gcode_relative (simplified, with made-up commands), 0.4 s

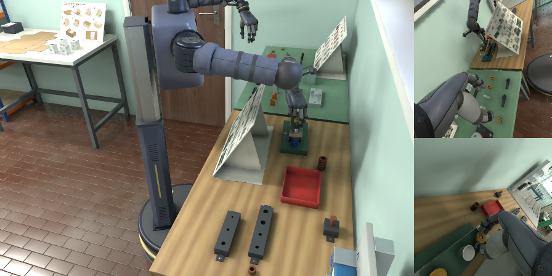R 500 -190 934, 0 0 -100, 8 -100 0, 26, tips 14 25 124, 24 66 125, 6 66 125, -10 41 56, -22 41 51. L 418 399 1093, 0 0 -100, -33 94 0, 57, tips 15 -11 124, 24 -82 125, 6 -83 126, -10 -40 66, -21 -40 59. Base. Camera -6 -1329 1672, 9 82 -56, 99 -13 -4

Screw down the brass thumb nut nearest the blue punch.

T1 G91 G1 X1.2 Y-0.4 Z0.1 A0.0 B0.0 C17.0 S26.2
T1 M100 (index) 0.0 1.5 0.1
T1 M100 (middle) 0.0 1.1 0.0
T1 M100 (ring) 0.6 -1.6 3.8
T1 M100 (little) -0.7 -0.2 2.3
T2 G91 G1 X0.0 Y0.0 Z0.0 A0.0 B0.0 C0.0 S56.4
